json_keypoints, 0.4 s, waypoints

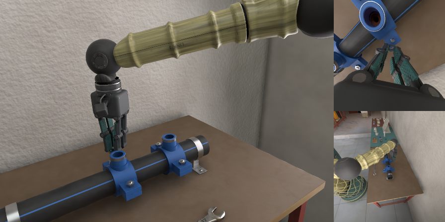R 857 -3 120, 0 0 -100, 79 61 0, 16. Camera 250 182 453, 80 -46 -37, -51 -86 -4
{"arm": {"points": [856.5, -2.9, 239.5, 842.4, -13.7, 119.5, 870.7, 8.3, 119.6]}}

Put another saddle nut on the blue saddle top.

{"arm": {"points": [848.2, 6.3, 225.7, 837.4, -2.0, 105.6, 860.2, 15.6, 105.8]}}
